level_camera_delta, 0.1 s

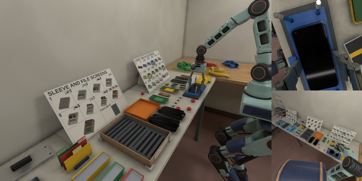R 456 487 1043, -1 100 0, -81 -1 59, 75. Base. Camera 1360, -2 44 90, 100 5 0

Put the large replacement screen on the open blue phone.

R500500500500500500512 B500500500
